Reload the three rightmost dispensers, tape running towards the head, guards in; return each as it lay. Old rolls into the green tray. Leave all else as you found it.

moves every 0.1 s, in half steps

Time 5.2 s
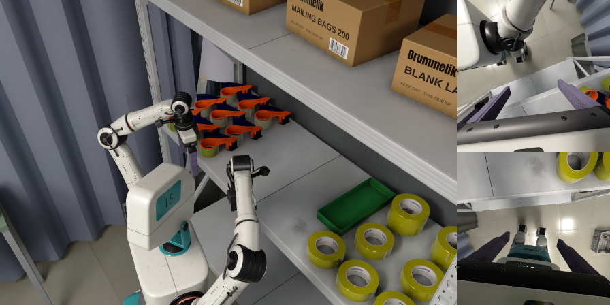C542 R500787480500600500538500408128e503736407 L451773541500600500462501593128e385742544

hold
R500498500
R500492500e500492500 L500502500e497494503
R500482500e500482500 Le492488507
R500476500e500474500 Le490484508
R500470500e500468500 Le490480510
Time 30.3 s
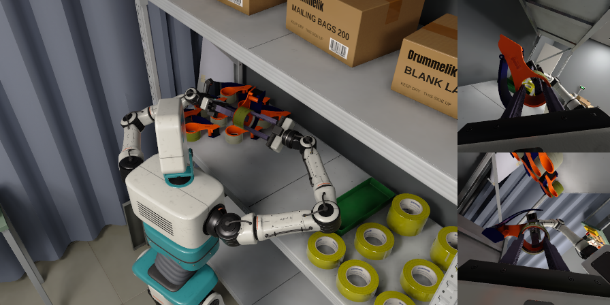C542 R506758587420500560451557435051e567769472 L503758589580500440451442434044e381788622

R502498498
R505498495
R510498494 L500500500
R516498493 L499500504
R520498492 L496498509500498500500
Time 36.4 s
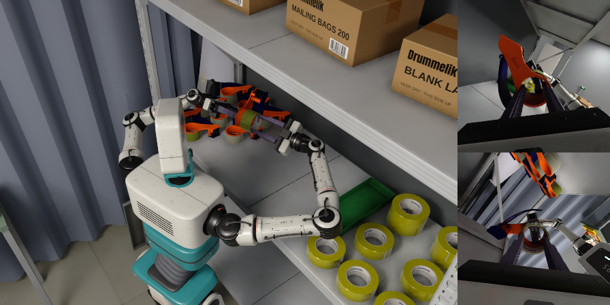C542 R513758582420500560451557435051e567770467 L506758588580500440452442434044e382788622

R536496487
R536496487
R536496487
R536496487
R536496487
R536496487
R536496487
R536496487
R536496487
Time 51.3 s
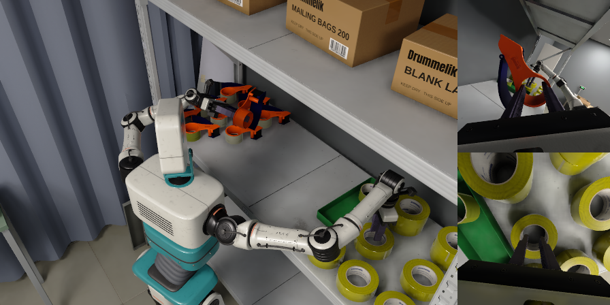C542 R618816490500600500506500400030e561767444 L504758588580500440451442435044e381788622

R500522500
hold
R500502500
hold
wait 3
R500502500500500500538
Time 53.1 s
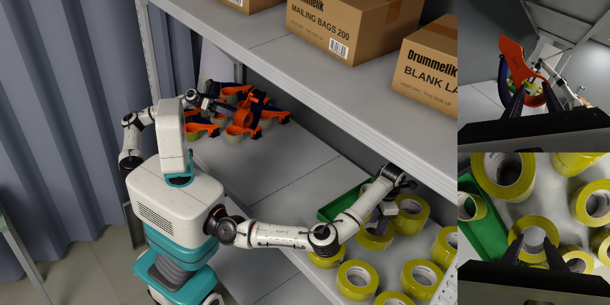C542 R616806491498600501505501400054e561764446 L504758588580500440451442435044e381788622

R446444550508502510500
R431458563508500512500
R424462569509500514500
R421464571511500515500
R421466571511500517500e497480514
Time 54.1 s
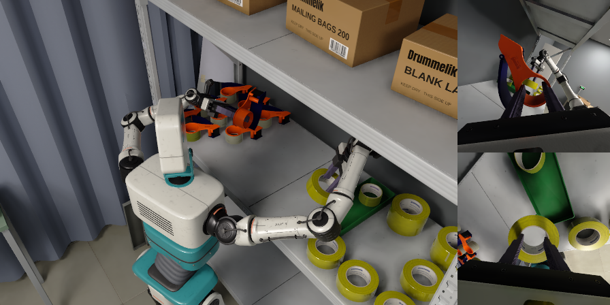C542 R576786527468592522500523403054e561757454 L504758588580500440451442435044e381788622

R436468558522502529500e501500506
R439468556522502531500e503504505
R439468554522502531500
R441468555522502531500
R441468555522502531500
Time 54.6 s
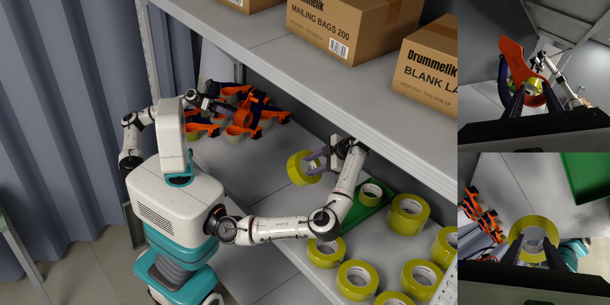C542 R559778542444574539489540409051e562758456 L504758588580500440451442435044e381788622

R441466555522502531500
R441466555522502531500
R441464553522504531500e503512497
R443464553522504531500e503512497
R443464553524502530500e504516499
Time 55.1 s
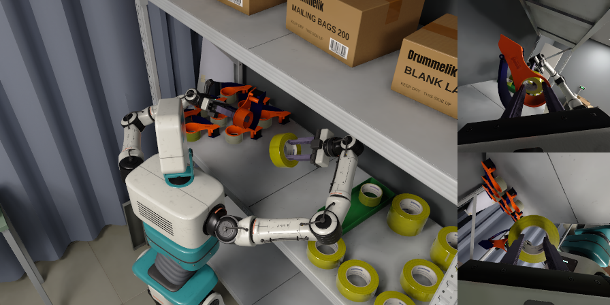C542 R542770557428546551475552418050e563762456 L504758588580500440451442435044e381788622

R445464554524502532500
R446464552522502531500
R446464552522504531500
R446464552522504529500
R448468550521502527500e506510518
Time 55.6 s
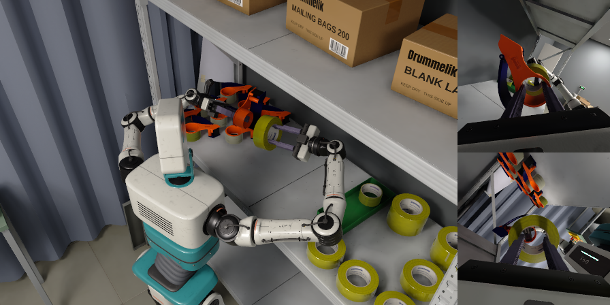C542 R526761571420514559458557429050e565767459 L504758588580500440451442435044e381788622

R449476546516502522500
R452486541511502517500
R463492531508502512500
R477496522505502507500
R490496510
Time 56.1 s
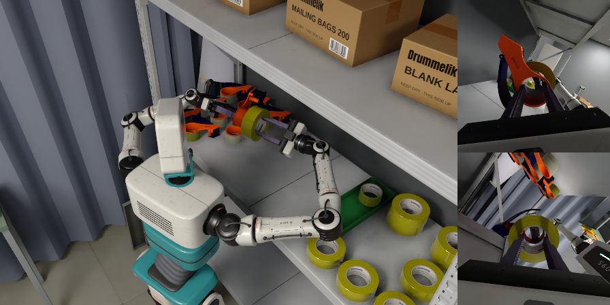C542 R516758579420501560451557434050e566768464 L504758588580500440451442435044e381788622

hold
hold
hold
hold
hold
R500498500
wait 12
R498498502
R495496503
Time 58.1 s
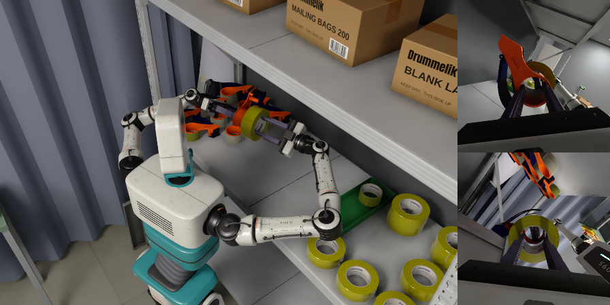C542 R516758580420501560451557434050e566768465 L504758588580500440451442435044e381788622

R491496504
R488498508
R486498509
R483498511
R481498510 L500500498
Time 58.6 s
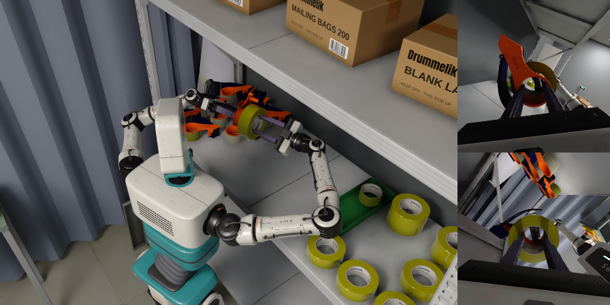C542 R513758582420501560451557434050e566768467 L504758588580500440451442435044e381788622

R483498511
R484496509502498500500 L501500496500502500500
R479498510e499492514 L504502491
R480498508 L505502489
R480498508
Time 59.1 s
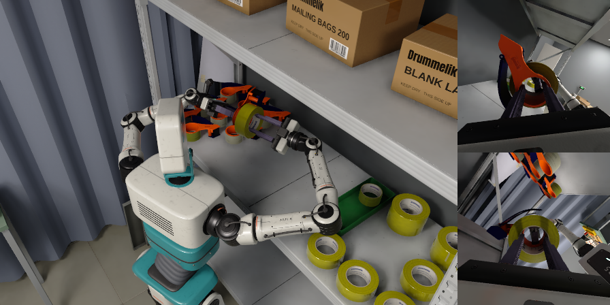C542 R510758584420501560451557434050e566767469 L503758589580500440451442435044e380788622

hold
hold
hold
hold
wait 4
R491498502502498502494
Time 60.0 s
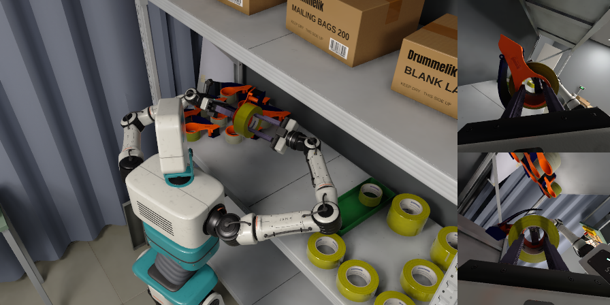C542 R509758584420501560451557434050e566767469 L503758589580500440451442435044e380788622

R494498501
R498498500 L506500493
R500498500500500500500 L503500495
R506500499500502500500 L500496500500500498500
R509500498 L498496502
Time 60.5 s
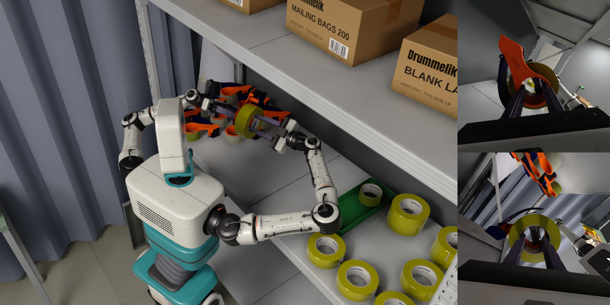C542 R509758584420500560451557434044e566767469 L504759588580500440451442435044e381788622

R514500491
R519500486
R519500486
R517500487
hold
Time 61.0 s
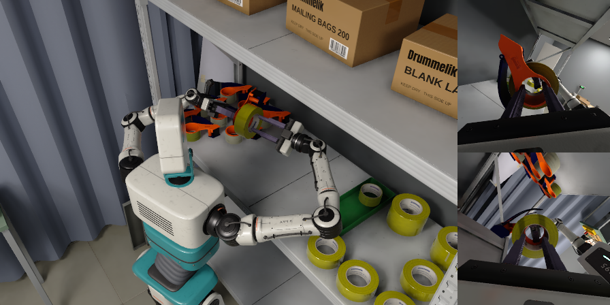C542 R514758581420500560451557435044e566768466 L504759588580500440451442435044e381788622

hold
R498500500
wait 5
R500500500500500500540
R500500500500500500540
R500500500500500500540
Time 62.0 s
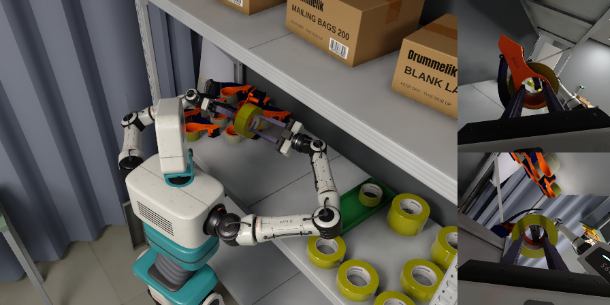C542 R514758581420500560451557434061e566768466 L504759589580500440451442435044e381788622

R498500500500500500540
hold
hold
hold
R496500501
R491498504
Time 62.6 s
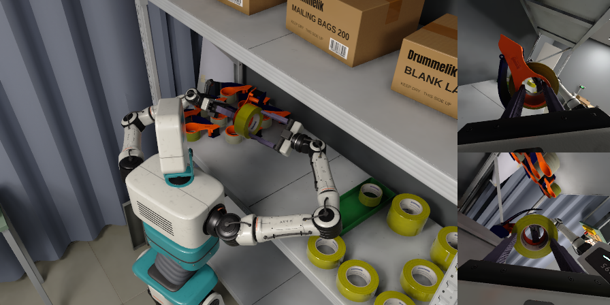C542 R513758582420500560451557434090e566768466 L504759588580500440451442435044e381788622

R486498509 L500496498
R483500511 L501498496
R484502509
R479502510500498500500 L502498490
R475502511 L505498487500502500500
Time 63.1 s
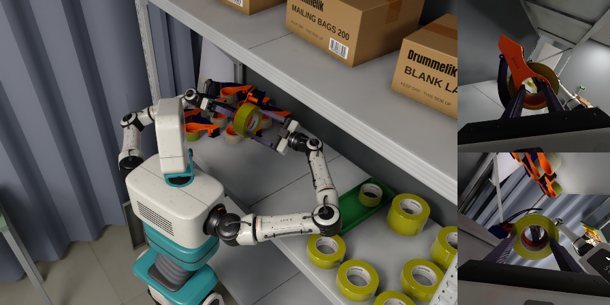C542 R511758583420500560451557434090e567768468 L503759589580500440451442435044e380788621

R473502512e499490516 L507500485
R471502512e498488520
R470502514e498488520 L508500483
R470502514e498490518 L508500483
R470502514498496498500e499494522
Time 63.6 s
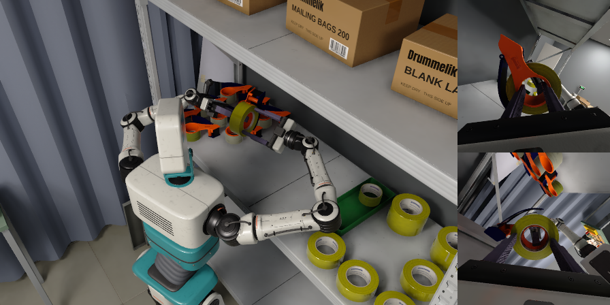C542 R507758586420500560451557434090e566767471 L503759589580500440451442435044e380788621

R471502512e499496522 L508500483502504498500
R469504512e498492518
hold
R472502508 L513500476500504500500
hold
hold
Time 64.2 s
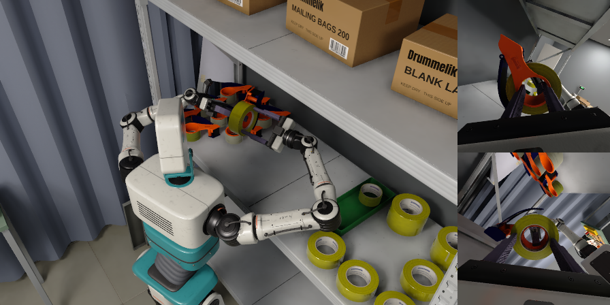C542 R506758587420500560451558434090e566766472 L502759590580500440451442435044e380789621

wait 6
R478504506
R487502501498498500500 L513500478
R499502494 L512500484502502500500
R512506490500500500500 L508498490
R520528494 L505496495
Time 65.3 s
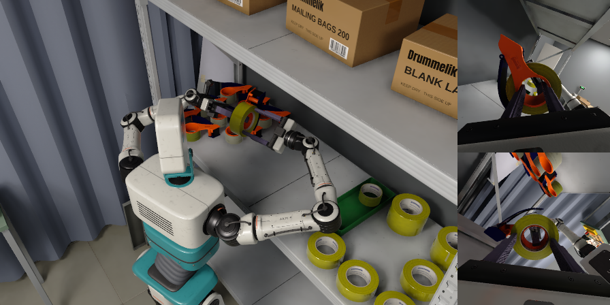C542 R508759585420500560451557435090e566767470 L504759588580500440451442435044e381788622

R523552499 L502496502500500498500
R519576506
R514590513e506532510
R509592516e505530515
R502580517e504528519
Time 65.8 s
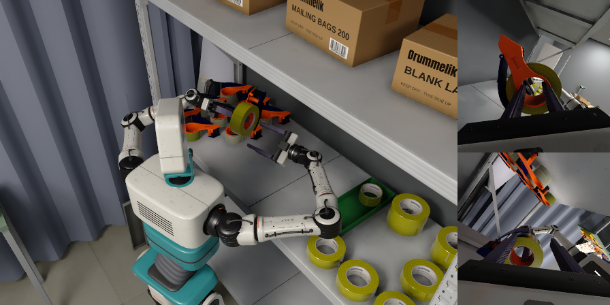C542 R513779588420500560451557434090e568776472 L504759588580500440451443434044e381788622

R488554520
R475524521
R473498512
R477484501
R483478492
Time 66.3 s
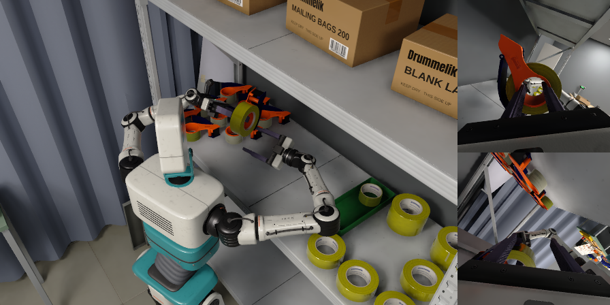C542 R507785591420500560451557434090e568778476 L504759589580500440451443434044e381788622

R490478490
R494482490
R495488493
L500498500
hold
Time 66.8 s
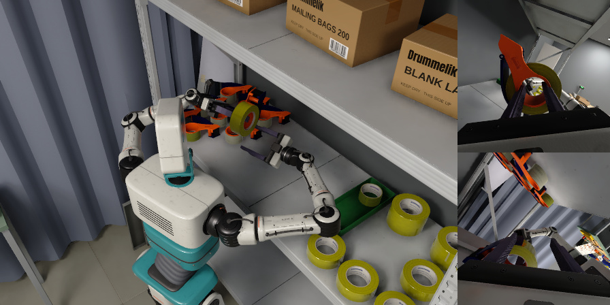C542 R506781590420500560451557434090e568776474 L504758588580500440450443435044e381788622

hold
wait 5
R506498493502500500460 L500502502502500502500
R515498487502500500460 L497506505503500505500
R529492480502500498460 L489518512510500510500
R536480477 L480532518519500518500
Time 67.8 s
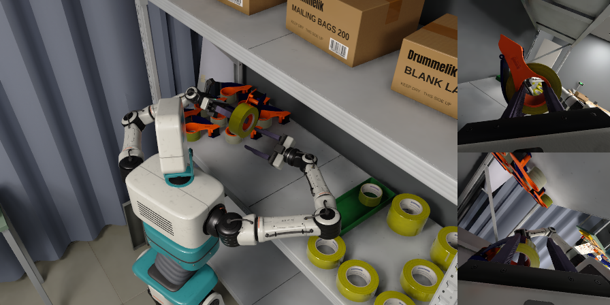C542 R510780587420500560451557434060e568776472 L502761589578507438452443433044e381787622

R530452474504500501474e496480471 L470542532523496525500
R514436481 L467538521525500528500
R505422485 L466540523527502528500
R503422486 L468540524525502528500
R502438490 L469540522525502528500
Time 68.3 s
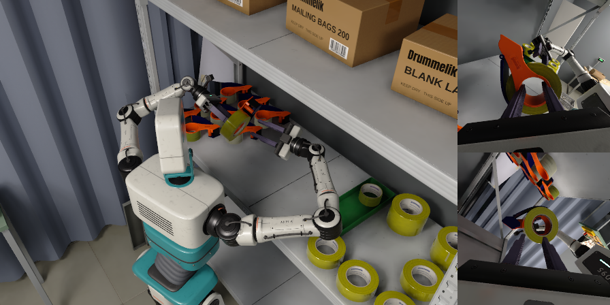C542 R513762582420500560451557435046e567770467 L493773596571542444467449420044e378778621

R499460494 L467538521525502526500
R498480498 L466538523523502525500
L466538525523502527500
R500498500 L466538525525504528500
L466536523525504526500
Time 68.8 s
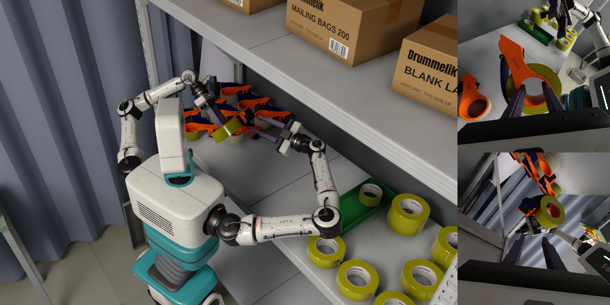C542 R513758582420500560451557435046e567768467 L484784602554571455477462411044e381770620

R500500498 L464536523525502526500
L463536527525502526500e508470493
L463534527523504527500
L463532527523502527500
L463532527525502526500
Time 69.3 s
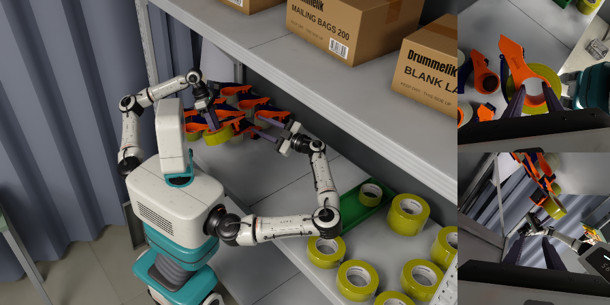C542 R513758582420500560451557435046e567769466 L474794610531591473483478404044e384763619

L462532524525504526500
L462532526525504528500
L463532527525502528500
L466532525523502525500
L469534522520502523500
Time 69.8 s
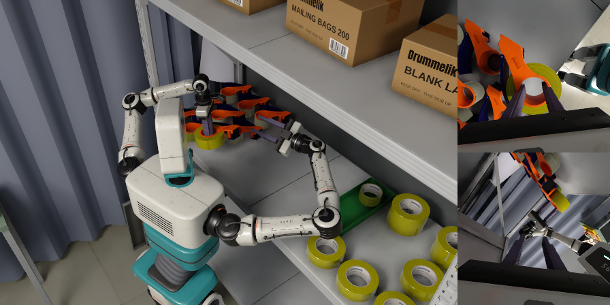C542 R513758582420500560451557435046e567769466 L464804617506600495483496401044e388760618

L478544516513502515500
L488554508507500508500
L495560503503500503500
L498558500
L500544498
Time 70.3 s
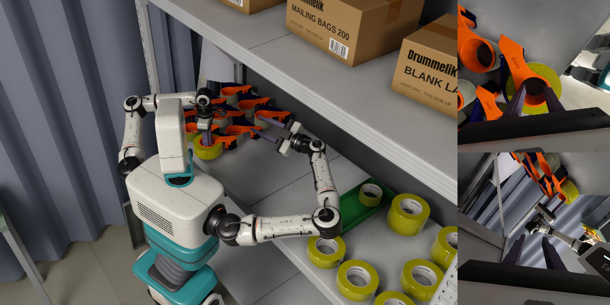C542 R513758582420500560451557435046e567769466 L461820618500600500483500401044e388765620

L500530500e496504501
L500516498e494502501
L500506498e496504501
L500504498e500502500
L500504500
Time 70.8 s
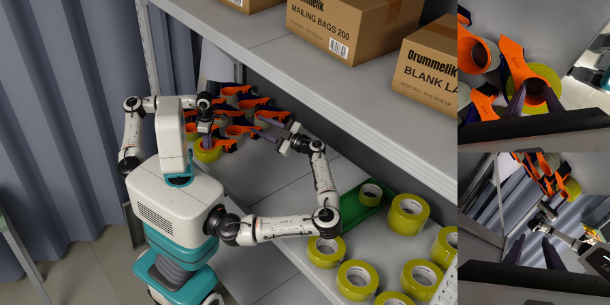C542 R513758581420500560451557435046e567769466 L462823618500600500483500401044e387766620

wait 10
L500504500498500500490
L500504500498500500490
L500504500500500500490
hold
L500504500498500500484
hold
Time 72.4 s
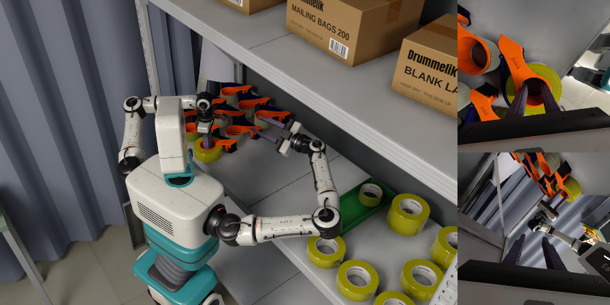C542 R513758581420500560451557435046e567769466 L462824618500600500483500401034e387766620

hold
hold
L500498500
L500488500
L500472500
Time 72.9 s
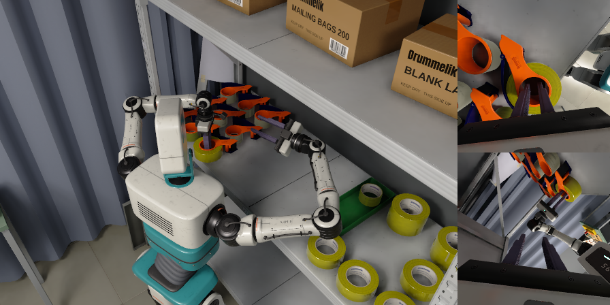C542 R513758581420500560451557435046e567769466 L462822618500600500483500401020e387766620

L500450500
L500432500
L500436500
L500456498
L500476500
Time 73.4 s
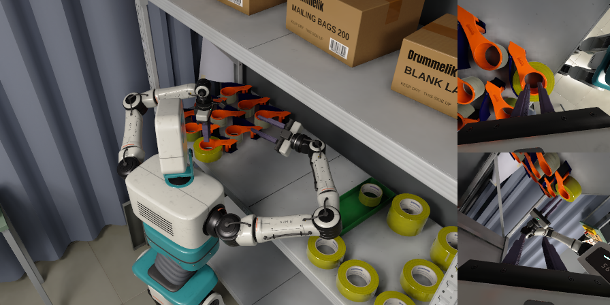C542 R513758581420500560451557435046e567769466 L462808618500600500483500401020e389760618

hold
hold
hold
B500500497
B500500485
B500500467
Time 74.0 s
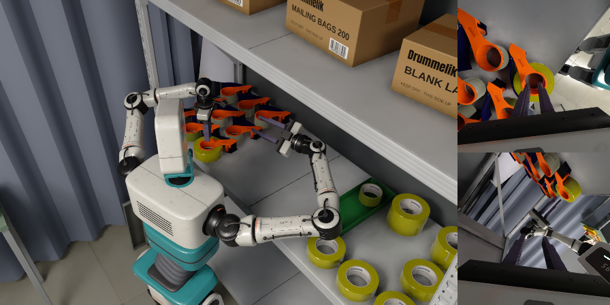C542 R514758580421500561450557435046e566769464 L464807618500600499481500402020e391760619

L503500497 B500500452
R505500497 B500500444
B500500445
B500500453
R498500502 L500500502 B500500469
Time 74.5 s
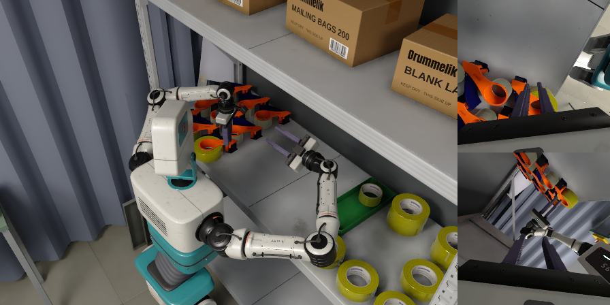C542 R529758563434500575438557446046e557769440 L486807610500600500463499407020e415760625

hold
R497500503 L497500503
hold
hold
hold
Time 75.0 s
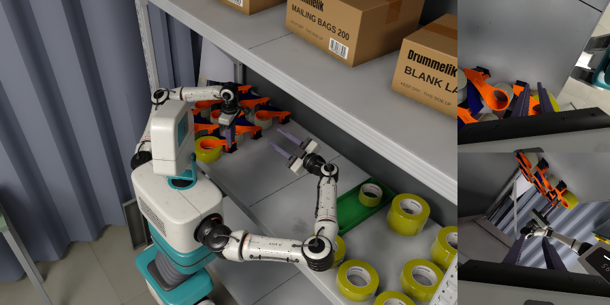C542 R530758562436500577437557448046e556769437 L488807609500600500461500408020e417760626

L501500513500498500500
L503500531500494500500
L505502554500490500500
L507500571500488500500
L509500582500486500500
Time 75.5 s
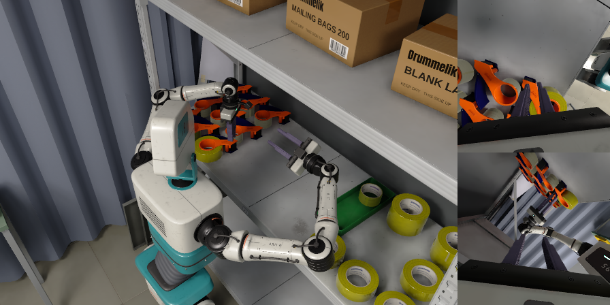C542 R530758561436500577437557448046e556769437 L489807620500600499467499406020e417761626

L510500586502486500500
L510502586502486500500
L508500577502486500500
L506500559502490498500
L506500538502494498500
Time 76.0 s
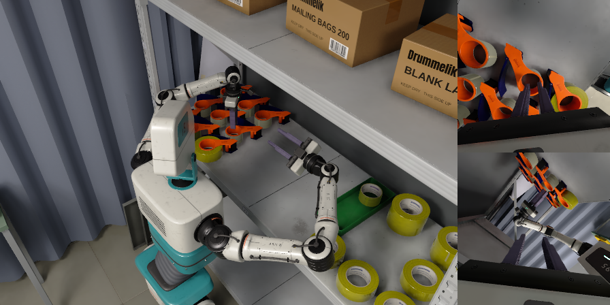C542 R530758562436500577437557448046e556769437 L491807641500600499479499402020e421762626

L504500519
hold
hold
hold
hold
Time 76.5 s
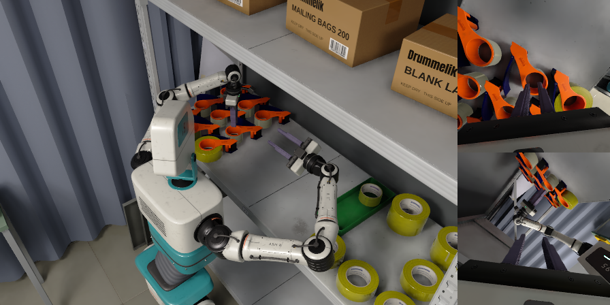C542 R530758561436500577437557448046e556769437 L492807644500600500480500402020e422762626

hold
hold
L498510498
L497522497
L497538497
L497548497
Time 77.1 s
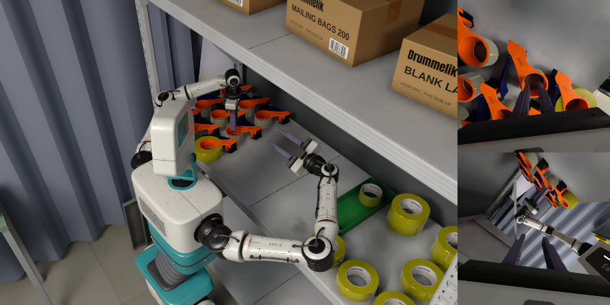C542 R530758561436500577437557448046e556769437 L491813643500600500480500402020e420764627

L498550498
L500546500
L500534500
L500520500
L500510500
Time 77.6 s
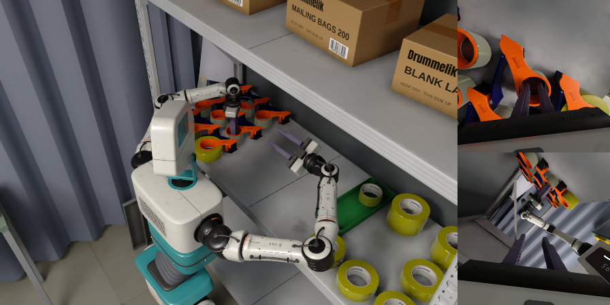C542 R530758561436500577437557448046e556769437 L491823643500600500480500402020e418769628

hold
L500500500
hold
L500500500500502500538
hold
L500502500500500500500
